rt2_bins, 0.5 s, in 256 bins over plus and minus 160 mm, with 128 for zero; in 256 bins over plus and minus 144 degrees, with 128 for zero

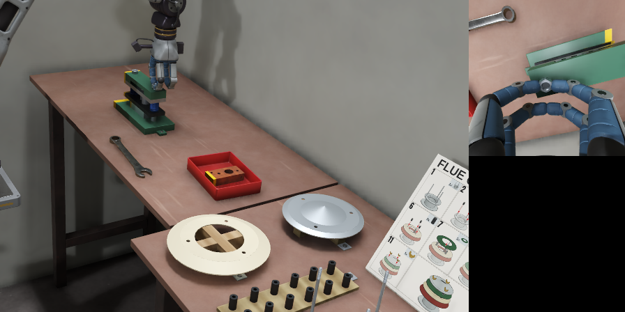R 859 55 981, 0 1 -100, 25 97 1, 13, tips 18 -15 130, 18 13 130, -18 6 126, -18 -6 127. Camera 25 -1435 1650, 54 71 -45, 83 -55 10

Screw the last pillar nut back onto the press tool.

0 116 118 128 128 128 73 255 128 125 130 128 132 131 128 133 131 128 123 130
